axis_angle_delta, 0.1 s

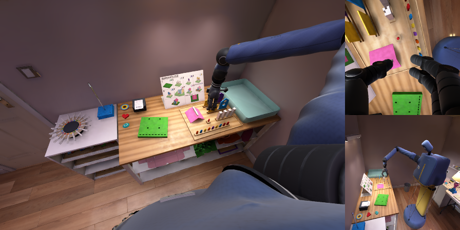R 625 -530 244, -1 1 -100, -90 43 1, 36, tips 0 -32 177, 15 26 178, -15 26 178. Base. Head -22 50. Camera 127 -38 911, 59 -24 -77, -37 -93 0

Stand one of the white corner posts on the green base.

position: -0.1 -5.4 -3.2; rotation: -0.83 -0.54 -0.11 0.5; gripper: 2.9; thumb: 0.0 0.4 0.0; index: 0.0 -0.1 0.0; middle: 0.0 -0.1 0.0
base: 0.0 0.0 0.0
